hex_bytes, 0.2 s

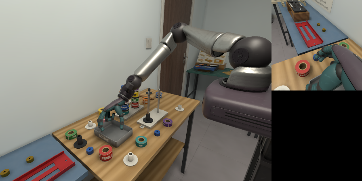R -109 373 525, 6 86 -50, -99 1 -11, 68, tips 15 5 124, 23 88 125, 7 88 125, -10 40 66, -21 40 59. Base. Camera 1283, 0 35 94, 100 0 0

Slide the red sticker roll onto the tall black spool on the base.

8288E79288B68176F14A6800800800800800800800800800800800800800800800800800800
